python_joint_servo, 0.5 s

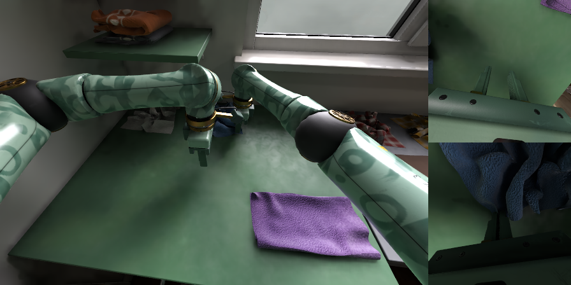R joints 98 -7 -78 23 108 -105 -26, 691 -51 774, 0 1 -100, 100 -1 0, 3. L joints 106 24 -88 104 130 -111 26, 487 57 842, -7 -3 -100, -100 1 7, 34. Torso joints 169. Base. Head 5 48. Camera 225 7 1198, 67 6 -74, 9 -100 0
right.servo_j([1.716, -0.130, -1.365, 0.408, 1.886, -1.833, -0.449])
right.gripper.move(0.003)
left.servo_j([1.858, 0.415, -1.542, 1.815, 2.260, -1.929, 0.447])
left.gripper.move(0.034)
torso.move(0.169)
base.move(0.000, 0.000, 0.000)
head.move(0.086, 0.836)

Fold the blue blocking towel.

right.servo_j([1.699, 0.099, -1.375, 0.872, 1.947, -1.931, -0.095])
right.gripper.move(0.006)
